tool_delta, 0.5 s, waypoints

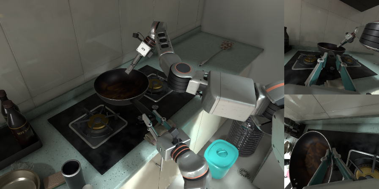R -72 592 967, -59 79 -17, 22 36 90, 6. L 33 564 578, -47 1 88, 88 0 47, 32. Camera 743, 0 62 79, 100 0 0

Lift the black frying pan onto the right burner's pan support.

R416651378486511525494 L498611567469500501468
